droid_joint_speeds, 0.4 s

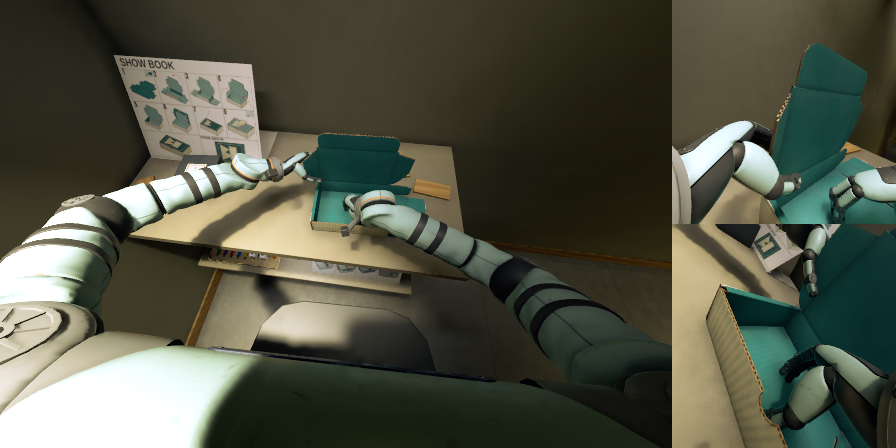R joints 41 23 -57 98 39 -79 67, 453 0 15, 0 1 -100, 90 44 0, 48, tips 12 8 104, 17 70 105, 4 68 105. L joints 48 51 -63 83 -33 22 141, 530 93 106, -13 -83 -54, -94 27 -19, 27, tips 12 -23 103, 18 -64 105, 4 -61 105. Torso joints 273. Base. Head 6 56. Camera 108 7 602, 47 5 -88, 10 -100 -1

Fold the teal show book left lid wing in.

[0.00, 0.00, 0.00, 0.00, 0.00, 0.00, 0.00, 0.41, 0.000, 0.000, 0.000, 0.000, 0.000, 0.000, 0.000, 0.000, 0.000, -0.17, 0.07, 0.12, 0.10, 0.09, -0.19, 0.02, 0.62, -0.001, 0.021, 0.004, 0.001, -0.013, 0.006, 0.000, -0.014, 0.005, 0.000, 0.000, 0.000, 0.000, 0.00, 0.00]
